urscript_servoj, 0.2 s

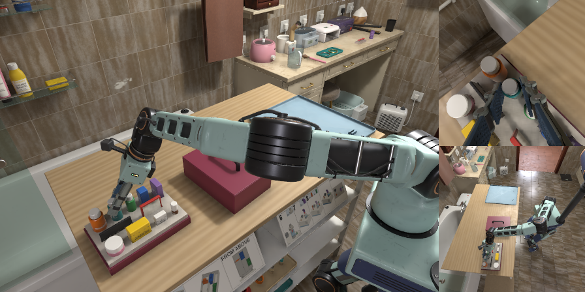R joints -55 68 -66 81 -85 -60 -75, 687 291 94, 37 37 -85, 69 -72 -1, 31. Torso joints 382. Base. Camera 126 610 706, 44 -67 -60, -85 -53 -3
servoj([-0.9538, 1.1834, -1.1465, 1.4178, -1.4776, -1.0394, -1.3020])
rq_move(198)
set_torso([0.382])
set_base([0.000, 0.000, 0.0000])

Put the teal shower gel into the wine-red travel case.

servoj([-0.9515, 1.1899, -1.1393, 1.4181, -1.4700, -1.0325, -1.3077])
rq_move(213)
